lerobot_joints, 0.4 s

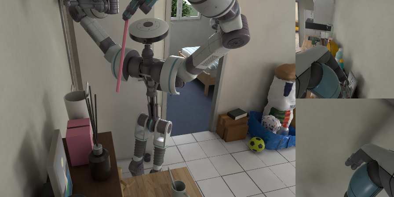R joints 6 129 65 133 -114 72 -1, 411 -111 916, 79 60 11, 60 -80 3, 119, tips 21 -14 152, 30 130 154, 6 130 155. L joints -16 136 57 70 103 -66 77, 723 368 922, 54 -46 -71, -73 -67 -12, 0, tips 22 -46 153, 25 -68 155, 8 -55 83. Torso joints 569. Camera 1200 708 997, -76 -45 -47, -52 86 0
{"right_j1.pos": 6.0, "right_j2.pos": 129.1, "right_j3.pos": 65.4, "right_j4.pos": 132.7, "right_j5.pos": -114.2, "right_j6.pos": 71.7, "right_j7.pos": -0.7, "right_grip.pos": 100, "right_thumb_x.pos": 21.3, "right_thumb_y.pos": -13.6, "right_thumb_z.pos": 151.9, "right_index_x.pos": 30.0, "right_index_y.pos": 129.6, "right_index_z.pos": 153.6, "right_middle_x.pos": 5.7, "right_middle_y.pos": 130.2, "right_middle_z.pos": 154.5, "left_j1.pos": -16.3, "left_j2.pos": 136.2, "left_j3.pos": 57.0, "left_j4.pos": 70.3, "left_j5.pos": 102.9, "left_j6.pos": -65.8, "left_j7.pos": 77.1, "left_grip.pos": 0, "left_thumb_x.pos": 22.1, "left_thumb_y.pos": -45.6, "left_thumb_z.pos": 152.8, "left_index_x.pos": 24.9, "left_index_y.pos": -67.5, "left_index_z.pos": 155.0, "left_middle_x.pos": 8.4, "left_middle_y.pos": -54.9, "left_middle_z.pos": 82.8, "t1.pos": 568.6}

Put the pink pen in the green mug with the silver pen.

{"right_j1.pos": 6.0, "right_j2.pos": 129.1, "right_j3.pos": 65.4, "right_j4.pos": 132.7, "right_j5.pos": -114.2, "right_j6.pos": 71.7, "right_j7.pos": -0.7, "right_grip.pos": 100, "right_thumb_x.pos": 21.3, "right_thumb_y.pos": -13.5, "right_thumb_z.pos": 151.9, "right_index_x.pos": 30.0, "right_index_y.pos": 129.5, "right_index_z.pos": 153.6, "right_middle_x.pos": 5.7, "right_middle_y.pos": 130.2, "right_middle_z.pos": 154.5, "left_j1.pos": -10.3, "left_j2.pos": 125.0, "left_j3.pos": 53.8, "left_j4.pos": 85.9, "left_j5.pos": 99.3, "left_j6.pos": -66.9, "left_j7.pos": 78.9, "left_grip.pos": 0, "left_thumb_x.pos": 23.6, "left_thumb_y.pos": -52.2, "left_thumb_z.pos": 150.8, "left_index_x.pos": 25.7, "left_index_y.pos": -60.7, "left_index_z.pos": 152.6, "left_middle_x.pos": 8.3, "left_middle_y.pos": -55.4, "left_middle_z.pos": 80.3, "t1.pos": 568.4}
